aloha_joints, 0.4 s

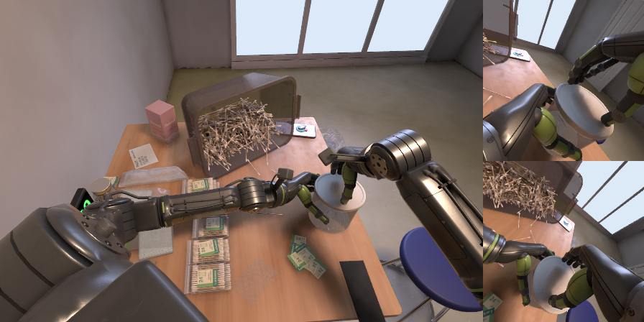R joints 63 -1 -63 75 39 -74 27, 538 132 132, 0 0 -100, 79 61 0, 74, tips 15 1 124, 21 90 125, 4 91 125, -13 91 121, -28 92 108. L joints 16 43 -38 101 22 -18 97, 537 143 60, 34 -83 -43, -93 -38 0, 96, tips 15 20 118, 22 -104 125, 4 -100 125, -12 -98 121, -28 -98 106. Torso joints 221. Camera 84 55 602, 54 46 -71, 65 -76 0
[0.285, 0.747, -0.668, 1.754, 0.381, -0.322, 1.688, 1.00, 0.015, 0.020, 0.118, 0.022, -0.104, 0.125, 0.004, -0.100, 0.125, -0.012, -0.098, 0.121, -0.028, -0.098, 0.106, 1.100, -0.021, -1.093, 1.316, 0.675, -1.283, 0.472, 0.77, 0.015, 0.001, 0.124, 0.021, 0.090, 0.125, 0.004, 0.091, 0.125, -0.013, 0.091, 0.121, -0.028, 0.092, 0.108, 0.221]

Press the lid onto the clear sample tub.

[0.285, 0.747, -0.668, 1.754, 0.381, -0.322, 1.688, 0.96, 0.015, 0.012, 0.121, 0.022, -0.095, 0.127, 0.004, -0.099, 0.126, -0.012, -0.098, 0.121, -0.028, -0.098, 0.106, 1.105, -0.022, -1.089, 1.319, 0.679, -1.290, 0.472, 0.74, 0.015, 0.003, 0.124, 0.021, 0.091, 0.125, 0.004, 0.090, 0.125, -0.013, 0.091, 0.121, -0.028, 0.092, 0.109, 0.221]
